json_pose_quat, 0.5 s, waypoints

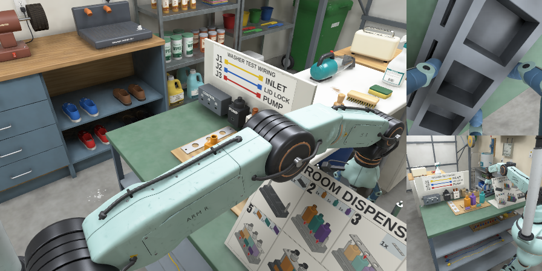R 648 -252 35, 0 0 -100, 100 -1 0, 79, tips 0 -50 147, 38 26 146, -39 26 146. Base. Camera -65 -286 679, 63 51 -59, 63 -78 1
{"arm": {"position": [0.648, -0.252, 0.035], "rotation": [0.002, -0.710, -0.704, 0.001], "gripper": 0.079, "thumb": [0.000, -0.050, 0.147], "index": [0.038, 0.026, 0.146], "middle": [-0.039, 0.026, 0.146]}, "base": [0.000, 0.000, 0.000]}

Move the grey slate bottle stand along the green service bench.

{"arm": {"position": [0.645, -0.251, 0.054], "rotation": [0.002, -0.709, -0.705, 0.001], "gripper": 0.045, "thumb": [0.000, -0.008, 0.134], "index": [0.005, -0.006, 0.131], "middle": [-0.007, -0.005, 0.133]}}
